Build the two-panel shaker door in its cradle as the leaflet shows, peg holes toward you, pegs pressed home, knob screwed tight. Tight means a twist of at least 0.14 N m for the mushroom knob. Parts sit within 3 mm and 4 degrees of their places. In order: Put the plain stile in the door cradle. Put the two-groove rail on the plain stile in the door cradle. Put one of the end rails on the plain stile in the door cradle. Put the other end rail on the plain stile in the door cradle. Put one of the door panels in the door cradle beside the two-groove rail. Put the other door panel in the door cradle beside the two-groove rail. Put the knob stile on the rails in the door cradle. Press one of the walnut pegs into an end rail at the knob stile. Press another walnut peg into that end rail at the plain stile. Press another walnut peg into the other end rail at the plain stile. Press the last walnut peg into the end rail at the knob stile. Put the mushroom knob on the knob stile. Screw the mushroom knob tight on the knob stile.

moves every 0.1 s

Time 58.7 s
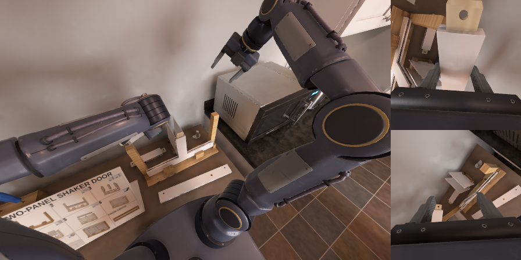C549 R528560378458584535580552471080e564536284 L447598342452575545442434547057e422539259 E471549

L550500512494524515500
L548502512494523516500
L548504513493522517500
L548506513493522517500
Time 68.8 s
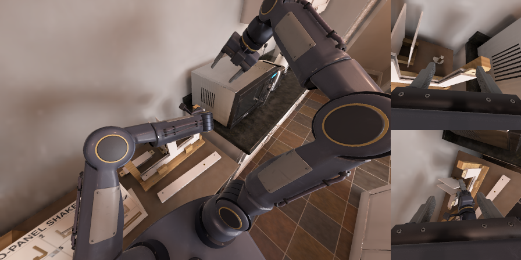C549 R528560378458584535580552471080e564536284 L491621385472560575565455561079e451563295 E471549

L446480509498492479500
L444483507497491479500e448494489
L442486504497490478500e447498488
L441491501497489478500
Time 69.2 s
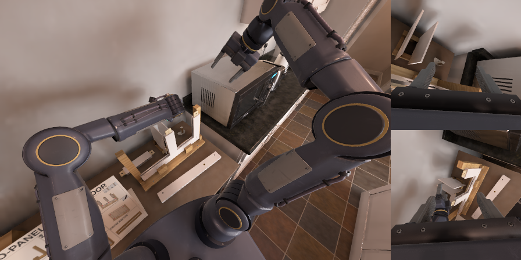C549 R528560378458584535580552471080e564536284 L470615388481569570544442569079e430559290 E471549

L442498497496489479500
L441503493495489480500
L443510488494489480500
L446516485494488481500
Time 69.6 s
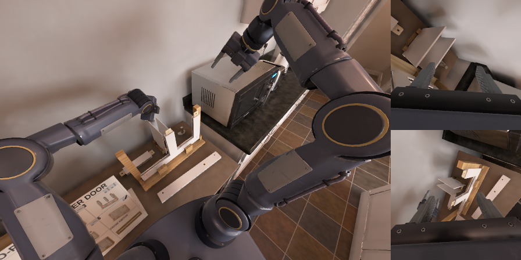C549 R528560378458584535580552471080e565536284 L444617386494579561511439579079e411560283 E471549

L448522481494488481500e460512481
L451527477493487481500e460515481
L454532474492487482500
L459535473491487483500
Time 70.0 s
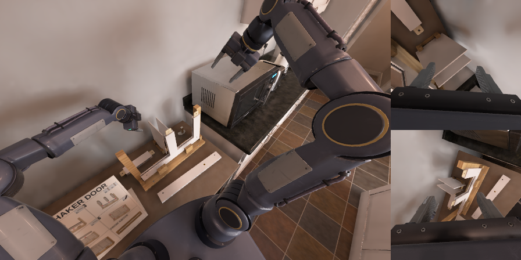C549 R528560378458584535580552471080e565536284 L424630377505585553480449584079e396565275 E471549

L462540471491486483500
L467541471491486483500
L469544470490486484500
L472546470489486484500
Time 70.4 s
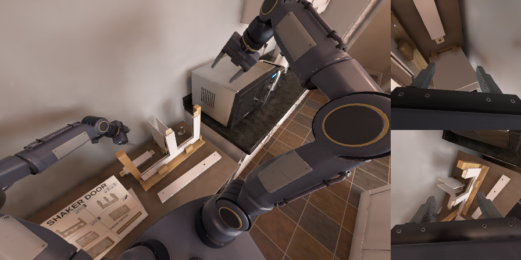C549 R528560378458584535580552471080e565536284 L412645367514589544457466583079e384572268 E471549

L475548471488486485500e478528490
L478549472488486486500e480530492
L480553473489486487500e482531495
L483555475490488489500e484533497
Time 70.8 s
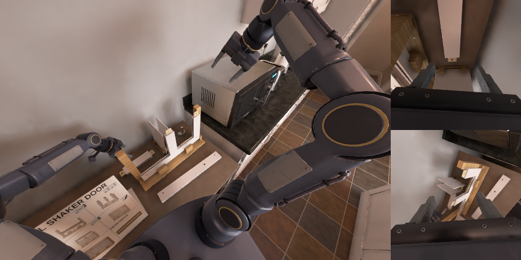C549 R528560378458584535580552471080e565536284 L402668355526591532434493575079e376584264 E471549

L488553481493492493500
L491551486496496497500
L495539492
L497530495500500500500
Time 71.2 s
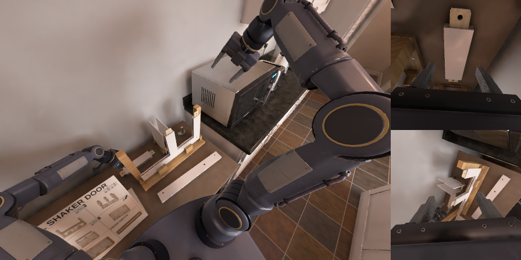C549 R528560378458584535580552471080e565536284 L398687350529591529430500571079e372595265 E471549

L499515497
hold
hold
L500499499
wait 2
L501499500
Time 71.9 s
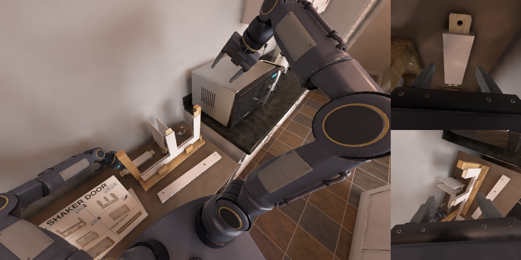C549 R528560378458584535580552471080e565536284 L398690349529591529430500571079e372598265 E471549

hold
L501499500
hold
hold
L500508499
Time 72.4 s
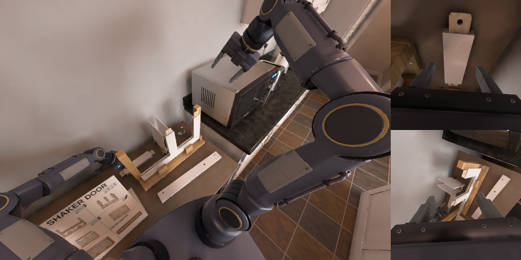C549 R528560378458584535580552471080e565536284 L398690350529591529430500571079e372598265 E471549

L500516499
L500521499
L500520500
L500518499
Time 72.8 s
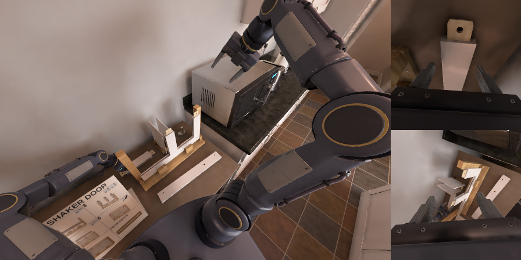C549 R528560378458584535580552471080e565536284 L398697350529591529430500571079e372603267 E471549

L501514499
L500507499
hold
hold
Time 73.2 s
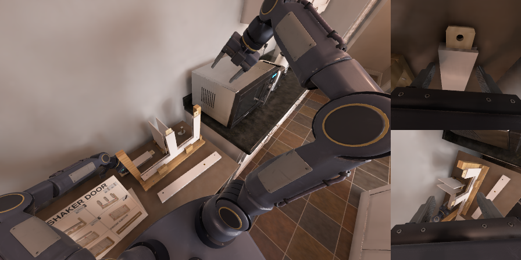C549 R528560378458584535580552471080e565536284 L398702350529591529430500571079e372605268 E471549

L500499499500500500460
L500499499500500500460
L501499499500500500460
L501499499500500500460
L500499500500500500460
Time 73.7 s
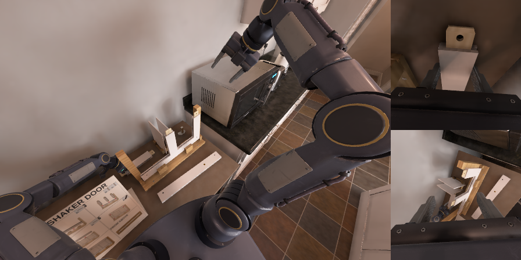C549 R528560378458584535580552471080e565536284 L398701350529591529430500571057e372605268 E471549

L500499500500500500490
L500499499500500500490
L501499499500500500490
hold
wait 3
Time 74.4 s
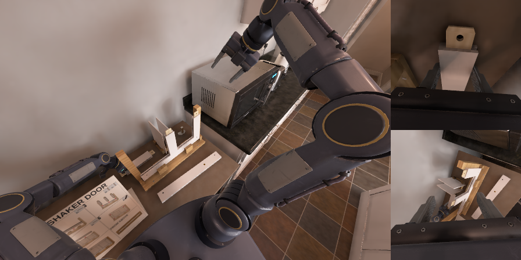C549 R528560378458584535580552471080e565536284 L398701350529591528430500571057e372605268 E471549

R495509487499502500460 L500489499
R488519476497505501460 L500478499
R481528466492511502460 L500467499e499482492
R476533465488517502464 L500464498501500501500
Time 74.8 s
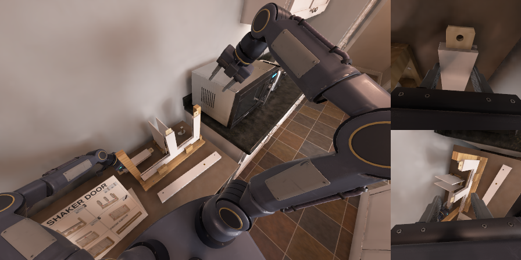C549 R523568369460586533576551459050e571538279 L398692350529591528430500571057e372600266 E471549

R471537469486521502500 L494462495503504506500
R468537474485522502500 L489461491506509511500
R465538481485523502500 L486462488509513517500
R463537488486524502500 L486465487509515521500
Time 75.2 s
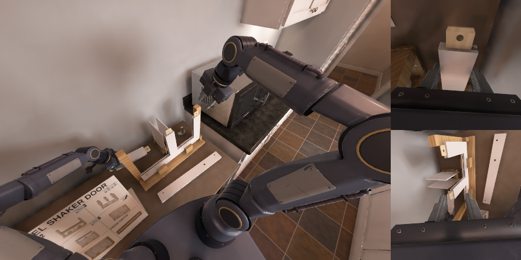C549 R509584360467591526556541428036e571538278 L394677346516593534442481579057e373586260 E471549

R460536496486524501500 L486465486509516524500
R459534503487524501500 L487465486508517525500e516458482
R459532510488525500500 L487465486506516525500
R459530514488525500500 L488464486504516525500
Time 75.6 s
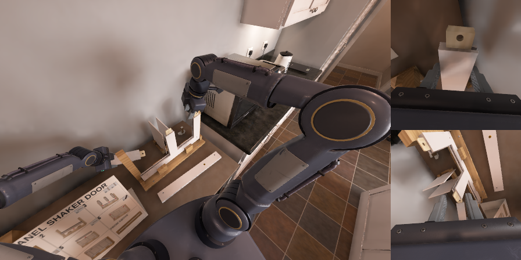C549 R492598362475595519526526407036e560535290 L388663341492590543473457586057e380568253 E471549

R459528520488525500500 L488463486503516525500
R461526523489525499500 L489464487502515525500
R462526526490526498500 L489462487501514526500
R464525527491525498500 L490462487499513527500
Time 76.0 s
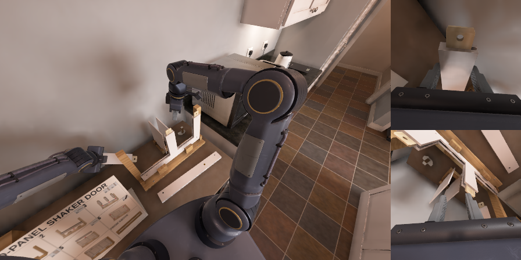C549 R476610372482598512492510401036e540536306 L383648336470582549509451587057e390554246 E471549

R464526530491526498500 L490461486497514528500
R465526531492526498500 L490462487496513527500
R468527531492526497500 L490462487495511527500
R469529531492526496500 L490460487494510527500
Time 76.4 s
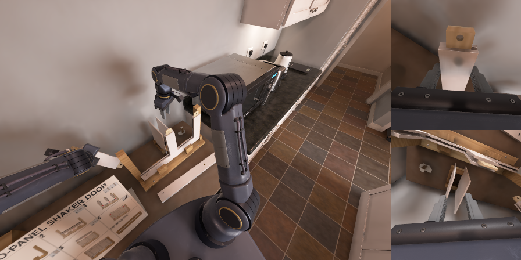C549 R461621386490599504456499410036e519545321 L379632330449569552541467585057e399545239 E471549

R472532530493526495500 L491459487495508522500
R474535528494525495500 L492459487496506516500
R479540523496521496500 L494465488498503509500
R485540518497515498500 L496474492
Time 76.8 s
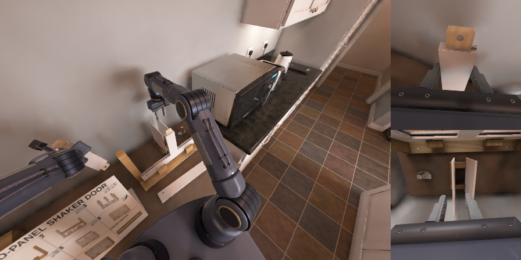C549 R452634395496600498432496427036e501564334 L376619326440561553553480583057e407539230 E471549

R491535511499508499500 L498485496
R496526505500503500500
R499515501
hold
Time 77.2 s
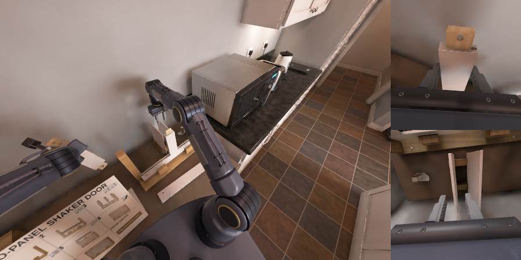C549 R449646399497600497426496433036e497573338 L375615325440560553553480583057e409538227 E471549

hold
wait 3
R502499500
hold
hold
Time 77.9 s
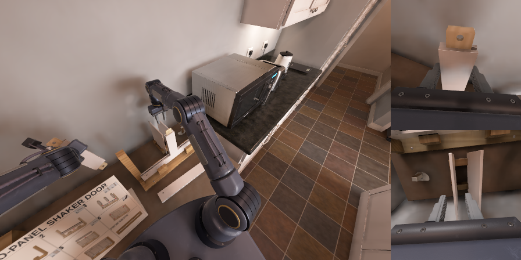C549 R450646399497600497426496433036e497573338 L375615325440560553553480583057e409538228 E471549

hold
R497505505502500498500
R494511509503500497500
R495518507503500497500 L501499499
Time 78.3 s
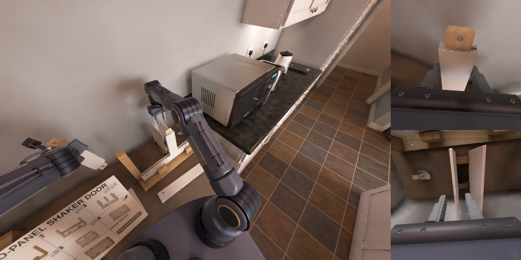C549 R448648401499600499426499432036e494577339 L375615325440560553553480583057e409538228 E471549

R500520503
R502520500
R501519500
R501518499
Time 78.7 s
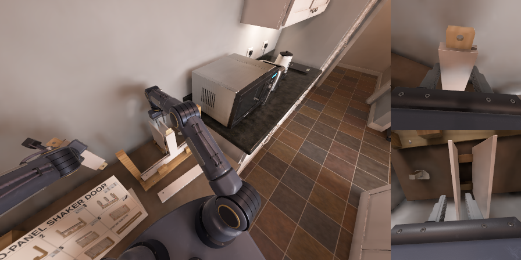C549 R448657402501600501426501432036e493580340 L375615325440560553553480583057e409538227 E471549

R501515499
R501508499
hold
hold
